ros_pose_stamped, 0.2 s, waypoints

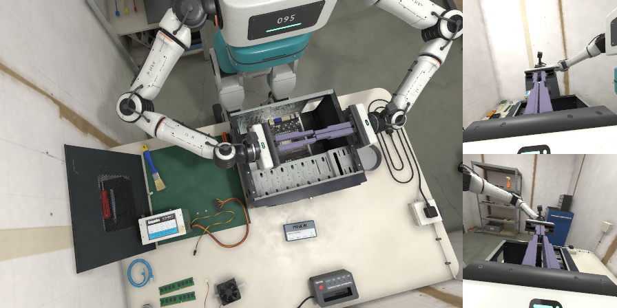R 444 12 1037, 0 99 -14, 100 0 0, 13. L 444 37 1036, 0 -99 14, -100 0 0, 1. Base. Camera 609 -260 1802, -22 5 -97, 25 97 -1
right_pose: {position: {x: 0.4443, y: 0.0120, z: 1.0367}, orientation: {x: -0.534, y: -0.534, z: -0.462, w: 0.465}}
right_gripper: {position: 0.0132}
left_pose: {position: {x: 0.4439, y: 0.0373, z: 1.0362}, orientation: {x: 0.466, y: -0.463, z: 0.533, w: 0.533}}
left_gripper: {position: 0.0013}
base: {forward: 0.0000, left: 0.0000, turn_left: 0.000}

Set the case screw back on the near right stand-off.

right_pose: {position: {x: 0.4443, y: 0.0119, z: 1.0368}, orientation: {x: -0.534, y: -0.534, z: -0.462, w: 0.465}}
right_gripper: {position: 0.0092}
left_pose: {position: {x: 0.4439, y: 0.0374, z: 1.0364}, orientation: {x: 0.466, y: -0.463, z: 0.533, w: 0.533}}
left_gripper: {position: 0.0003}
base: {forward: 0.0000, left: -0.0001, turn_left: 0.000}
